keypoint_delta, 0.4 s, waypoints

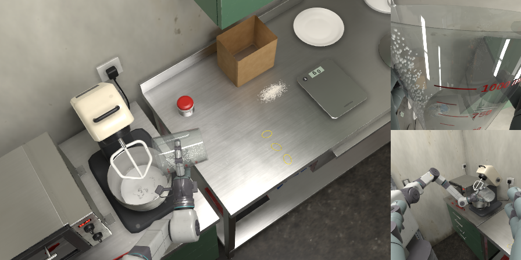R 560 853 396, -100 7 -5, -4 14 99, 126, tips 0 -75 146, 12 74 147, -12 74 147. L -128 1231 582, -6 -19 98, -3 -98 -19, 107, tips 0 61 146, 12 -65 147, -12 -61 147. Camera 1483, -6 88 46, 100 7 0

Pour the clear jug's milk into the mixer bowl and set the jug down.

R500500500500500500500500500 L506511502534528513484498493t500463499i500525504m500531501
